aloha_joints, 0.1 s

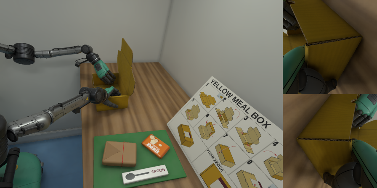R joints 94 34 -99 81 76 -22 -44, 683 -52 830, 66 -5 -75, 10 99 2, 9, tips 14 38 123, 20 61 124, 4 61 125, -12 62 121, -27 62 109. L joints 60 27 -34 68 67 -62 -98, 712 180 826, 68 8 -73, 7 98 17, 9, tips 14 -37 124, 21 -61 124, 5 -60 124, -12 -58 121, -27 -60 109. Torso joints 191. Base. Camera 500 -640 1350, 39 72 -58, 91 -39 13
[1.046, 0.477, -0.587, 1.194, 1.170, -1.078, -1.711, 0.10, 0.014, -0.037, 0.124, 0.021, -0.061, 0.124, 0.005, -0.060, 0.124, -0.012, -0.058, 0.121, -0.027, -0.060, 0.109, 1.638, 0.601, -1.735, 1.417, 1.335, -0.387, -0.759, 0.09, 0.014, 0.038, 0.123, 0.020, 0.061, 0.124, 0.004, 0.061, 0.125, -0.012, 0.062, 0.121, -0.027, 0.062, 0.109, 0.191, 0.000, 0.000, 0.000]

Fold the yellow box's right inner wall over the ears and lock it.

[1.045, 0.476, -0.586, 1.192, 1.171, -1.076, -1.715, 0.19, 0.014, -0.031, 0.124, 0.021, -0.066, 0.124, 0.005, -0.064, 0.124, -0.012, -0.064, 0.121, -0.027, -0.067, 0.109, 1.635, 0.599, -1.736, 1.414, 1.332, -0.383, -0.760, 0.15, 0.014, 0.034, 0.123, 0.020, 0.064, 0.124, 0.004, 0.065, 0.125, -0.012, 0.065, 0.121, -0.027, 0.065, 0.109, 0.191, 0.000, 0.000, 0.000]
